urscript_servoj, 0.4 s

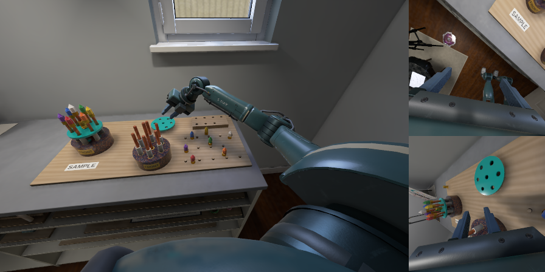R joints 61 38 -47 77 -104 63 49, 655 -193 153, 52 50 -69, -21 -71 -68, 32. L joints -34 130 38 86 123 -90 21, 466 368 296, 0 0 -100, 0 -100 0, 110. Torso joints 402. Base. Head -32 40. Camera 102 -44 490, 65 -40 -65, -52 -85 0
servoj([1.0674, 0.6678, -0.8138, 1.3474, -1.8098, 1.0917, 0.8560]) # right
rq_move(181) # right
servoj([-0.5847, 2.2769, 0.6686, 1.5031, 2.1439, -1.5673, 0.3585]) # left
rq_move(0) # left
set_torso([0.402])
set_base([0.000, 0.000, 0.0000])
set_head([-0.5517, 0.7038])

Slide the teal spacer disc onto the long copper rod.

servoj([1.0173, 0.6503, -0.7789, 1.2792, -1.8696, 0.9769, 1.0934]) # right
set_base([0.000, 0.000, -0.0001])
